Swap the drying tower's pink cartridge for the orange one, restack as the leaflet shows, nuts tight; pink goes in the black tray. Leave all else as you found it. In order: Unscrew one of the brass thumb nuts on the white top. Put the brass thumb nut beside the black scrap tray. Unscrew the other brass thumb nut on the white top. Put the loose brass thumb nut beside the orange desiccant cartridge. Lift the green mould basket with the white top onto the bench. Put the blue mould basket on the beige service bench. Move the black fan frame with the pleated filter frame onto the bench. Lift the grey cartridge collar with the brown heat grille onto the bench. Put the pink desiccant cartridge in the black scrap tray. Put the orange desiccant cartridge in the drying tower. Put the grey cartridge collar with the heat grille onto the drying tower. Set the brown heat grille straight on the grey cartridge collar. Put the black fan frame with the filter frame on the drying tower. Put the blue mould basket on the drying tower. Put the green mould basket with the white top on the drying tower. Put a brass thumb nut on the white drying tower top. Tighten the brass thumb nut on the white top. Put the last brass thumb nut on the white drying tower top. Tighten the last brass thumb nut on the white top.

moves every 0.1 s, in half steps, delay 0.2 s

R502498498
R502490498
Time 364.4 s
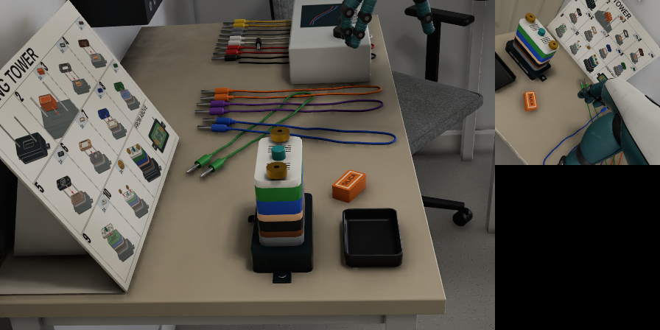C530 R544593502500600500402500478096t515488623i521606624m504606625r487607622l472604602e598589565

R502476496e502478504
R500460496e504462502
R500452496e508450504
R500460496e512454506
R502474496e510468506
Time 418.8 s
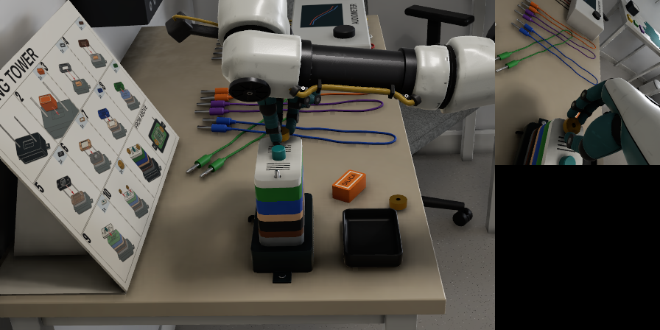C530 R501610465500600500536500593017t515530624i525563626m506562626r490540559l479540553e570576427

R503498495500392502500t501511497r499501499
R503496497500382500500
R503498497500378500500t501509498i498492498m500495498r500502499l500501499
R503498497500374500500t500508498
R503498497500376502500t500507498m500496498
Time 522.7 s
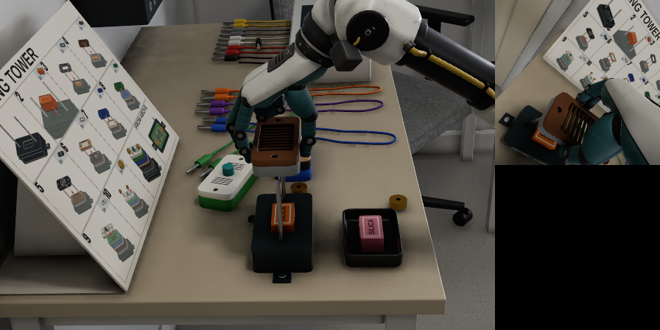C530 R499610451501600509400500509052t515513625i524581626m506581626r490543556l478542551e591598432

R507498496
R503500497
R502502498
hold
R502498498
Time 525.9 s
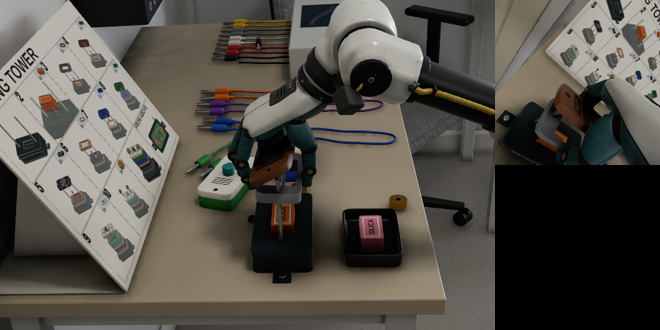C530 R497621452497599513400495509053t518505624i523573625m506573624r490543551l478542550e594600432

hold
hold
hold
R498500500
R498500498
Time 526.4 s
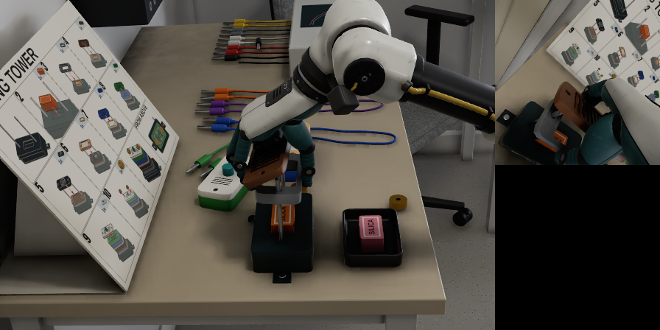C530 R497621451499599512400498508053t517505625i523574625m506573624r490544555l478542551e594601432

R500498498
R502496498
R502496498
Ri499495499m500495498
R502496498t500527496
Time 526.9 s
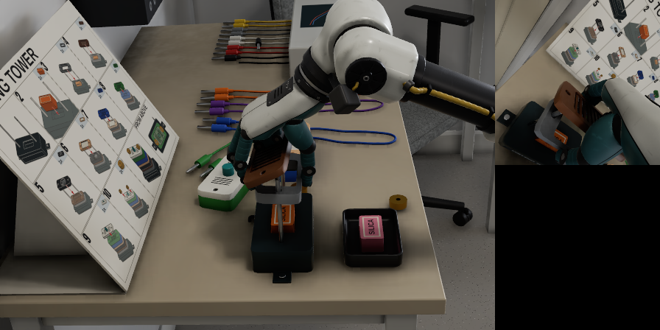C530 R497621451499599512400498509053t517506625i523575625m506574625r490544555l478542551e595601432

R502492498
R502490498498502502500m499494498
R502488498496502501500
R503484497t500524497i500492499m500492498
R505482497
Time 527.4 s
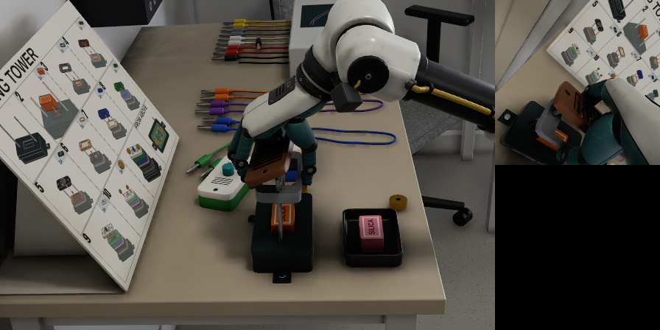C530 R498620451499599511400498509053t517509624i523577625m506577624r490544556l478542551e595601432

R505482497498500500500
R507484496
R507484496498502498500t501522498m499489498
R507488496
hold
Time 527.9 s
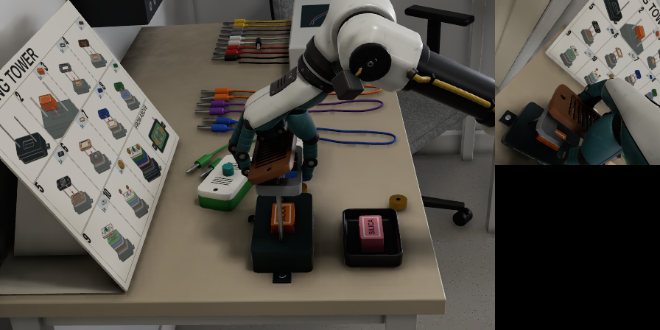C530 R499617451499600509400499510052t517511624i524578625m506578625r490543556l478542551e595601432

hold
R503492497
R502488498498500500500
R502484498t503520497m500487496
R503482497
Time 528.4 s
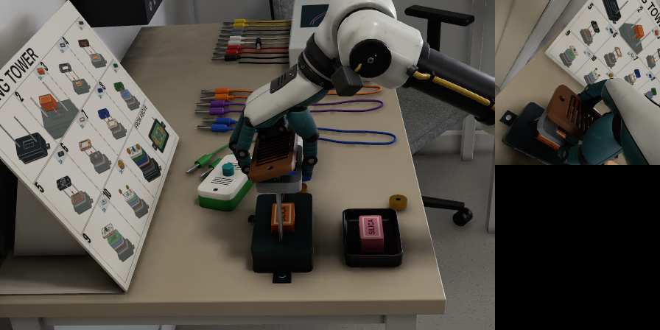C530 R499617451500600509401499510052t516511625i524579625m506579626r490543556l478542551e594601432

R503482495
R503480495
R503480495
R503480495
R503482497
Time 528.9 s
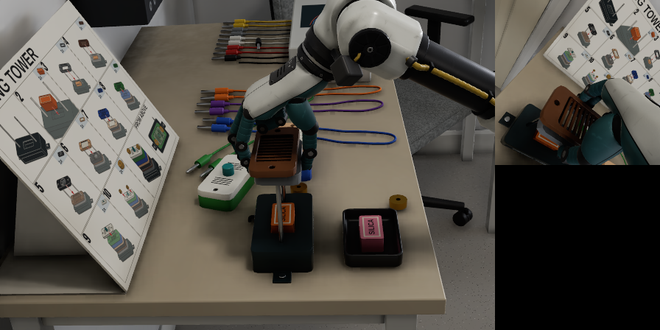C530 R499614451500600508401499510053t517511625i524579625m507579625r490543556l478542551e593600433

R503478497
R503476495
R503472495
R503468495t504520497i498489498m499487496
R503464495
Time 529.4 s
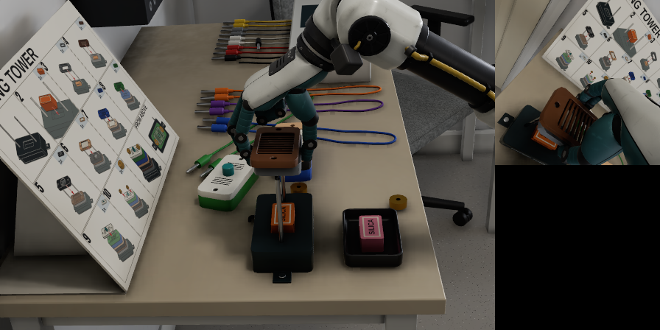C530 R499611451500600508401500510053t516511625i524579625m507579625r490543556l478542551e592599433

R503466495
hold
Rt500511499i500494500m500496501r500500499l500500499
Rt496501501i501500502m500502503r500501498l500501498
Rt495494501i502504501m501506503r499500500l501500500
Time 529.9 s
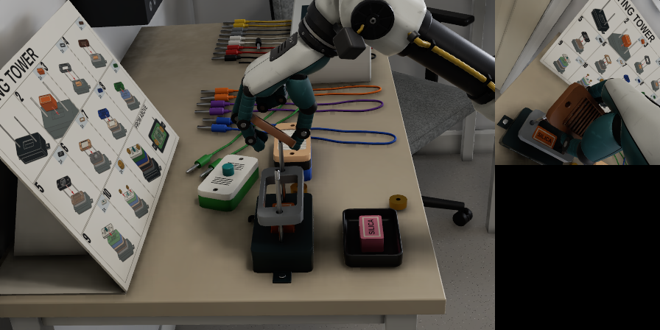C530 R499607450499600508401499510027t520526623i522570623m506567622r490543556l478542551e591598433

Rt497495501i501503501r500498504l501498504
Rr500497506l501497506
R502496498t500496500i500503500m500505500r500498506l501498505
Rt500496500i500503500r500499507l501499505
hold
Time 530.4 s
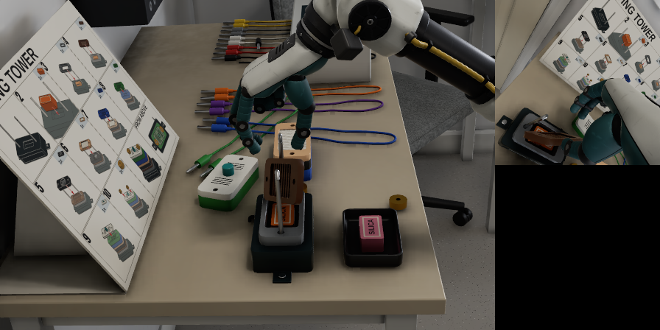C530 R499607451500600508401499510038t515520624i524574625m507573625r490541560l478540555e591598433

Rr500499503l500499502
Rr500500502l500500502
Rr500500501
Rt500498500i500502500m500502500
R516488497t500486500i500514500m500514500
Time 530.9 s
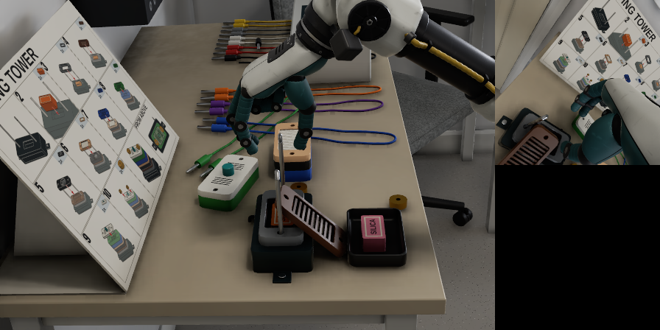C530 R499607451500600508401499510044t515517624i524576625m506576625r490540566l478539559e590598433

R532476495t500486500i500514500
R540476494505490503500m500510500
R537488492510476508500
R537502490517460515500
R537508490520450518500
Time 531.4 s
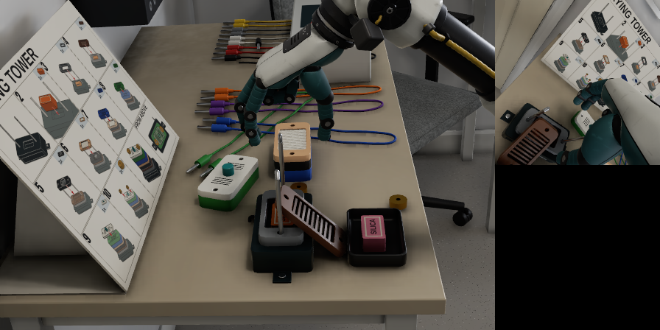C530 R505604450496599511400496503072t515503625i524590625m507590625r490540566l478539560e595601433

R538510488523444522500
R541512489523442522500
R541514489523440522500
R541514491523440522500
R539514492523442522500
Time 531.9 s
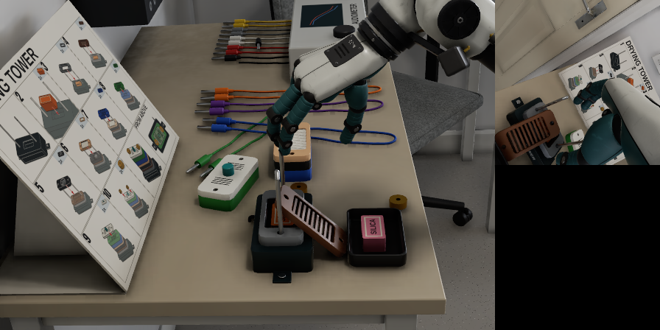C530 R513607449471593522412483456073t515503624i524591625m507591625r490540566l478539560e613608443

R539514492523442522500
R539514492523442522500
R537514492523442522500
R536514494523442520500
R532516495523442520500
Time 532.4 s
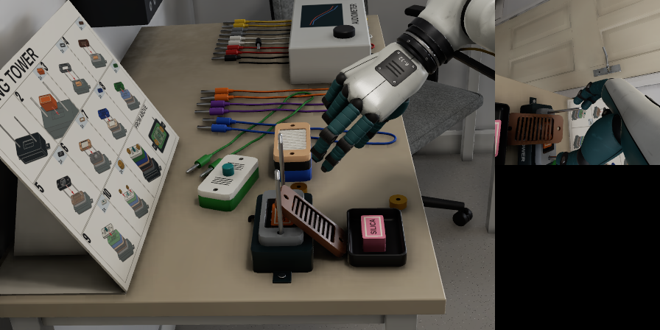C530 R521611447444581519447483417073t515503624i524591625m507591625r490540566l478539560e631605464

R522522497520452518500
R510532498515464513500
R493542497508480507500
R479550498503490503500
R469556498
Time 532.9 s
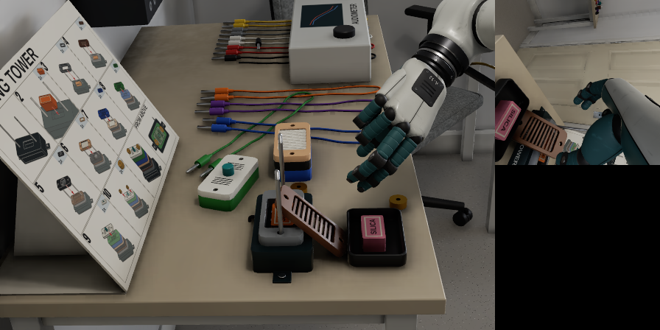C530 R525617446429570507482492402073t515503624i524591625m507591625r490540566l478539560e638598477

R467556501
R469550500
R476542501
R484528499
hold
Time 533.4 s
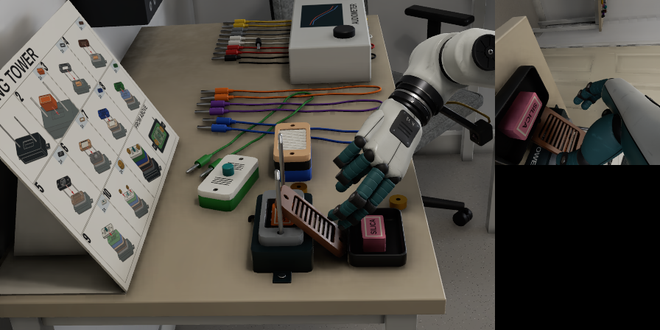C530 R518630447429570506484492402073t515503624i524591625m507591625r490540566l478539560e634603468

hold
hold
R494506501
R486516503502502500500
R482520502
R484518501
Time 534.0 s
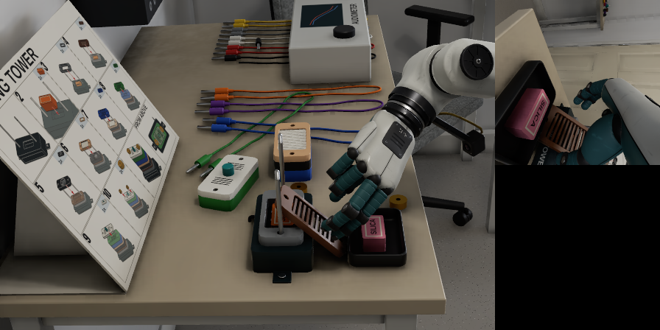C530 R517633447429570506484492402073t515503624i524591625m507591625r490540566l478539560e631605466

R486514501
R488510501
R493504497
hold
R502498498500500498500
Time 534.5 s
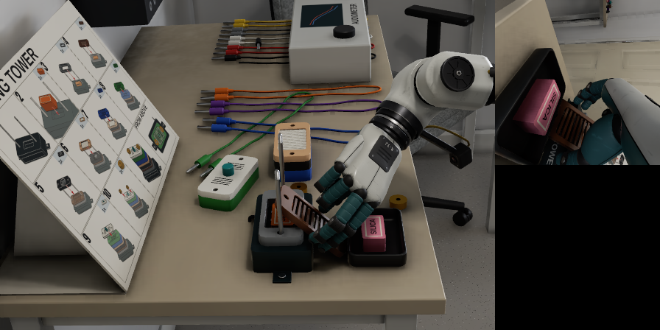C530 R512638448429570507483493402073t515503624i524591625m507591625r490540566l478539560e627606462

Rt500506500i500494500m500494500
Rt500512500i500488500m500488500
Rt500512500i500488500m500488500
Rt500503500i500499500m500499500
Rt500507500i500499500m500499500r500500498l501500498
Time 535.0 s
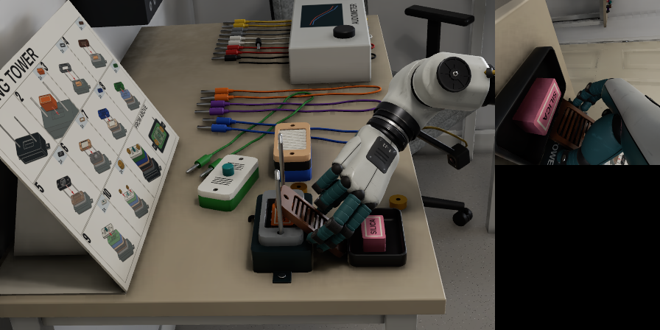C530 R512638448430571507483493402056t515511625i524582625m507582625r490540566l478539560e627606462

Rt501512499i499496500m500496499r500500497
Rr500500497l501500497
Rt501512498i499492499m499492498r500500497
Rr500500497l501500497
Rt500512499i500492499m500492499r500500497
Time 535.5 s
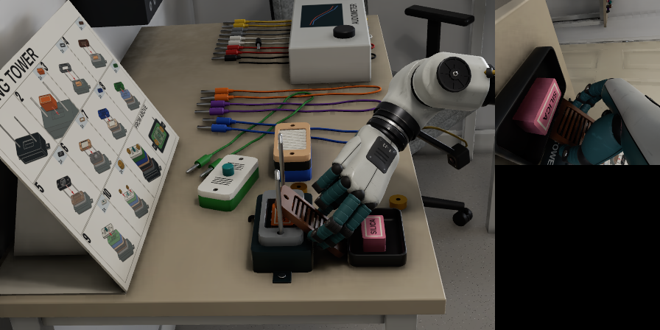C530 R512638448430571507483493402053t515513624i523582626m506582625r490540563l479539557e627606462

Rt500513499r500500497l500500498
Rt500514499i500494500r500501497l500500498
R500492498
R498484498m500494499r500501498l500501498
R496472501
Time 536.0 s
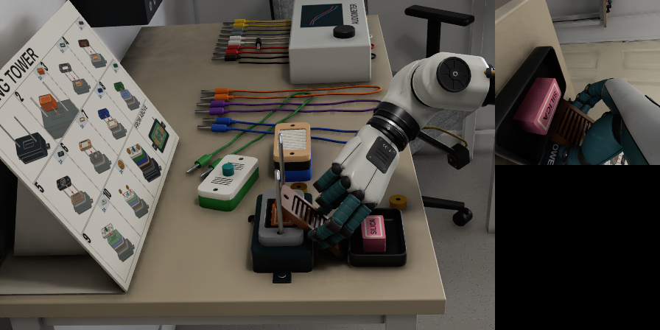C530 R512638448430571507483493402053t515512624i524581625m507581625r490540559l479539553e627606462

R497462503
R501452504498504498500r499501499l500501499
R511444504495512497500
R518440500492520493500
R518440498490526490500r500501499l500501499
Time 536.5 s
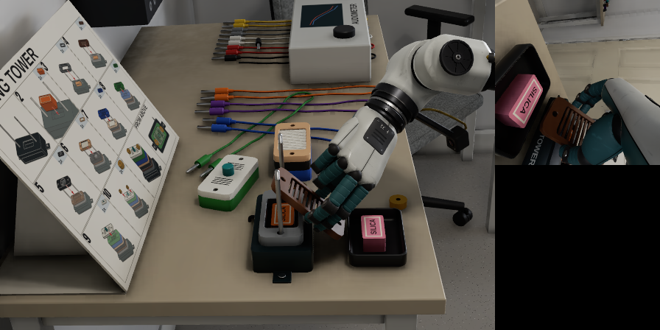C530 R512629449431572508480491402053t515512624i524581626m507581625r490542557l478541551e627604466

R512442497487532486500
R503448497483538485500
R499450496480544484500
R497450495480548482500
R495450495481548479500
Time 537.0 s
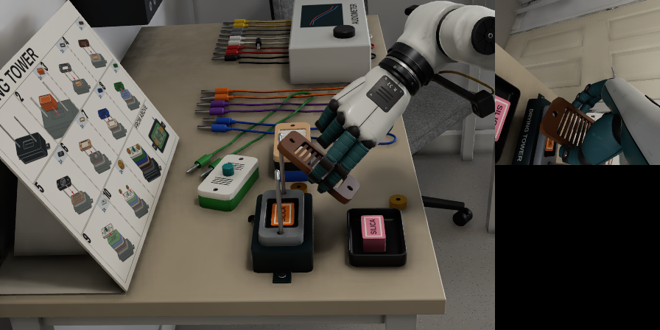C530 R515616449443580517452484414053t515512624i524581626m507581625r490543556l478542551e627605464

R495450497481548479500
R491454498482548481500
R485460499480548482500
R477470499480548482500
R469478500482546481500
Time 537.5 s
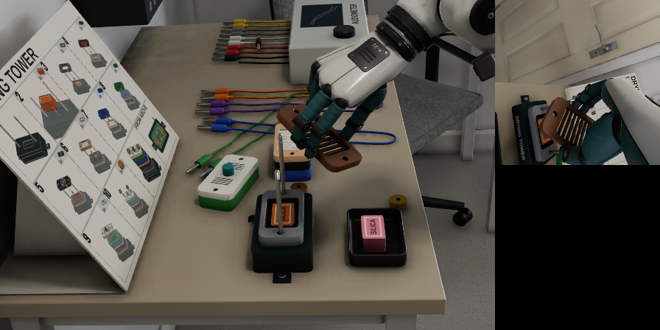C530 R514606449465591521419482444053t515512624i524581626m507581625r490543556l478542551e615607450

R461486500482546481500
R457490501482548481500
R455494501482548481500
R455494501482546481500
R462496502482542483500
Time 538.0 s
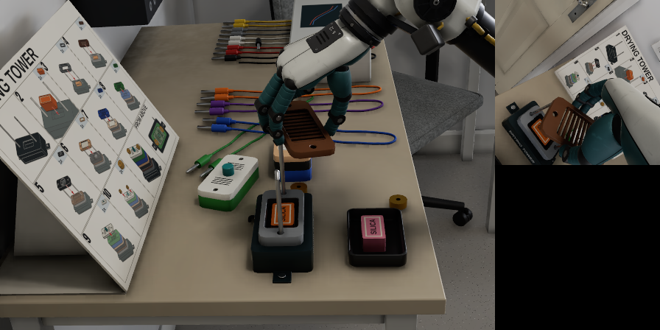C530 R506603450486598515403490479053t515512624i524581626m507581625r490543556l478542551e601604440

R470498502485536487500
R482506502490524492500
R492518500497512497500
R498520498
R502512498
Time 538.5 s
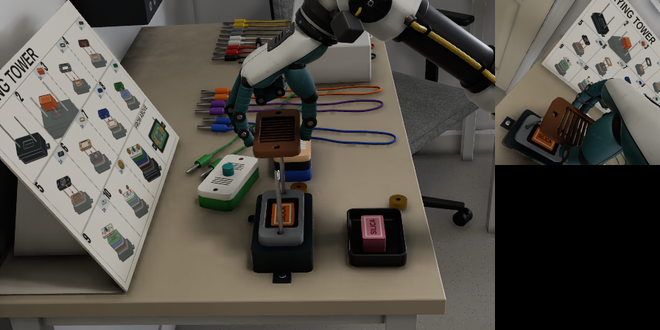C530 R499605450501600504400501510053t515512624i524581626m507581625r490543556l478542551e589597434

hold
hold
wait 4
R503494497
hold
hold
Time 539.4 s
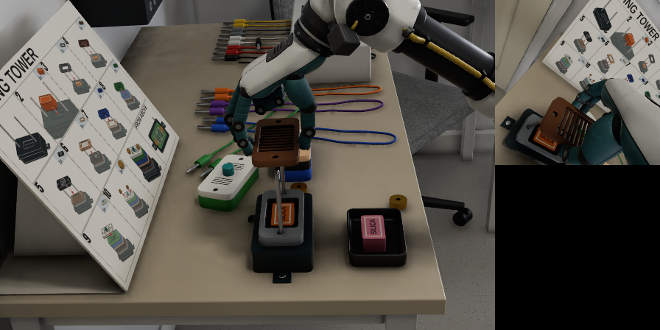C530 R499607450501600505400501510053t515512624i524581626m507581625r490543556l478542551e590597434

Rt502514499m499493499r500501500
hold
R502498498
R502506498
R503514495
R503514497
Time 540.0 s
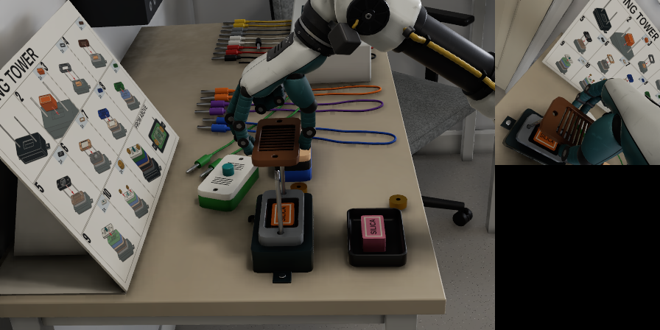C530 R499607450501600505400501510053t516513625i524581626m506581625r490543556l478542551e590598434

R502508498t500513498
R501502496
hold
R501498496
R498498500
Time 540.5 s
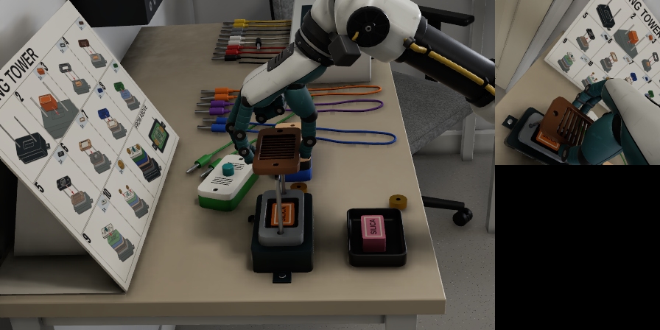C530 R499610450501600505400501510053t515512624i524581626m506581625r490543556l478542551e591598433

R500498502
R505496503
R508496498
R507498496
R503500495
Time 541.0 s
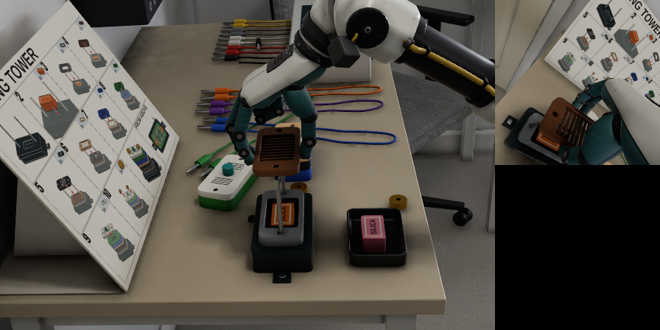C530 R499610450501600505400501510053t515512624i524580626m506581625r490543556l478542551e591599434

R502502498
R500502498
hold
hold
hold
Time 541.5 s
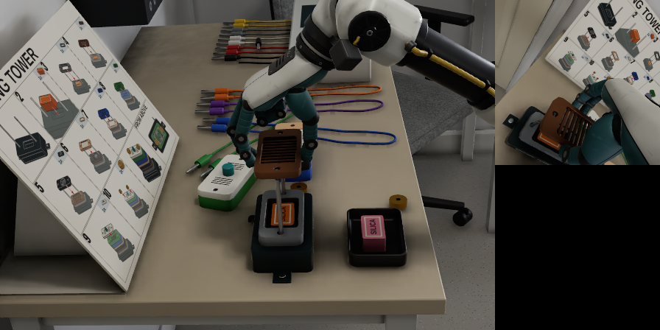C530 R499611450501600505400501510053t515512624i524581626m506581625r490543556l478542551e592599433

R503502493
R502508491t500514499
R499510496
R496504501
R501500504
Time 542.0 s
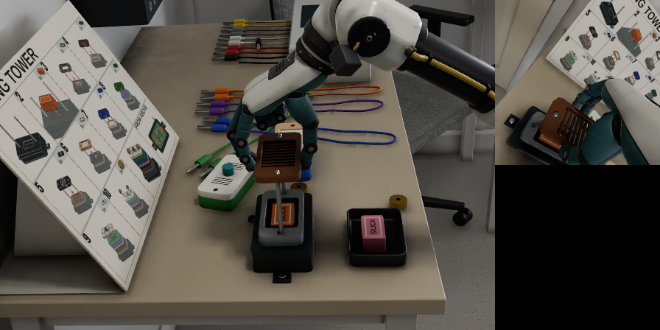C530 R499613450501600505400501510053t514512624i523580626m506581625r490543556l478542551e592599433

R505502505
R508502500
R507500496
R505500495
R501502496
